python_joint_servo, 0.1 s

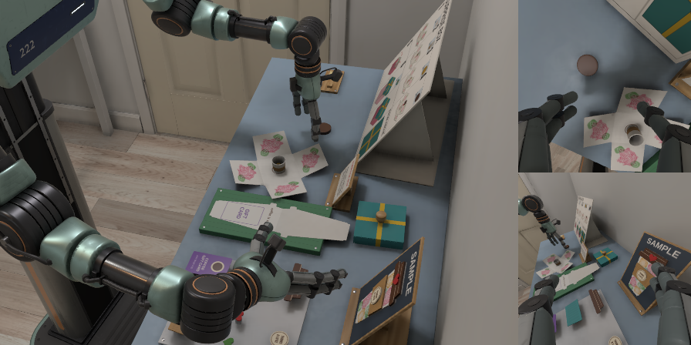R joints 30 9 62 71 -83 15, 621 -108 993, 21 88 -44, 95 -29 -13, 126, tips 0 -75 146, 12 74 147, -12 74 147. L joints 3 26 88 26 -91 128, 434 396 830, 0 -1 -100, 63 -78 0, 85, tips 0 55 146, 12 -45 145, -12 -48 147. Torso joints 820. Base. Camera 873 -691 1795, -34 63 -69, 91 42 -6
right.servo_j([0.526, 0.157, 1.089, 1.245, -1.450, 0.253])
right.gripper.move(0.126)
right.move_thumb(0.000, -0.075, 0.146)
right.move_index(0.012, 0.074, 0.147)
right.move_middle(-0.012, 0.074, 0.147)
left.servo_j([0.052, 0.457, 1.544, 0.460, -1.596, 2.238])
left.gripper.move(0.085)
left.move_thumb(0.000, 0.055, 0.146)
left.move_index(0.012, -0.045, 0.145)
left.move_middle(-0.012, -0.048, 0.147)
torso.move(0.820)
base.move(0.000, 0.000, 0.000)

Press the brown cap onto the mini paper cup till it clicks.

left.servo_j([0.099, 0.506, 1.387, 0.506, -1.504, 2.148])
left.gripper.move(0.066)
left.move_thumb(0.000, 0.047, 0.145)
left.move_index(0.012, -0.033, 0.133)
left.move_middle(-0.012, -0.035, 0.135)
